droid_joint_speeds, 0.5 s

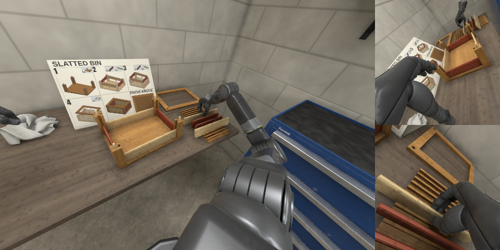R joints -16 61 55 97 64 -80 1, 362 -647 53, 0 0 -100, 94 -34 0, 4, tips 15 37 124, 24 56 125, 7 56 126, -9 41 57, -21 41 52. L joints 88 21 -45 69 105 -82 -44, 578 21 213, 1 -35 -94, -2 94 -35, 96, tips 15 12 123, 21 -106 124, 4 -106 125, -13 -107 122, -28 -104 102. Torso joints 184. Base. Head -54 36. Camera 125 -74 475, 37 -66 -65, -80 -58 13

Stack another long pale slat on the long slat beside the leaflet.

[0.08, 0.26, 0.18, -0.04, 0.13, -0.30, 0.08, 1.00, 0.000, 0.000, 0.000, 0.000, 0.000, 0.000, 0.000, 0.000, 0.000, -0.002, 0.004, -0.003, 0.000, 0.002, -0.003, 0.00, 0.00, 0.00, 0.00, 0.00, 0.00, 0.00, 0.00, 0.000, 0.000, 0.000, 0.000, 0.000, 0.000, 0.000, 0.000, 0.000, 0.000, 0.000, 0.000, 0.000, 0.000, 0.000, 0.000, 0.000, 0.000, 0.000, 0.00, 0.00]
